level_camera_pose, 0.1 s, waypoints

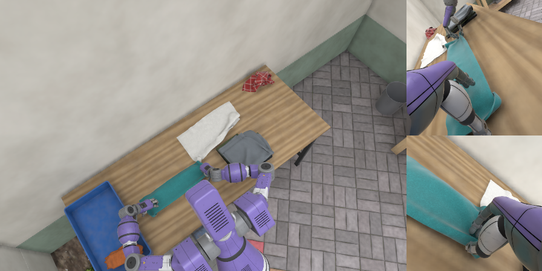R -78 1952 648, 0 100 0, -60 0 80, 17, tips 14 30 125, 20 62 125, 4 63 125, -13 63 122. L -423 1935 408, 0 100 0, -79 0 -62, 92, tips 15 7 124, 21 -97 127, 4 -101 126, -13 -102 122. Base. Camera 1983, -4 90 43, 100 5 0
R481988412500600500440500580017t500500500i500500500m500500500r500500500 L394984352500600500421500438092t500500500i500500500m500500500r500500500 B500500500

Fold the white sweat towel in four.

R481988412500600499441501580028t501495500i500507500m500506500r500506500 L394982352500600500421500439090i500496498m500502500r500502500
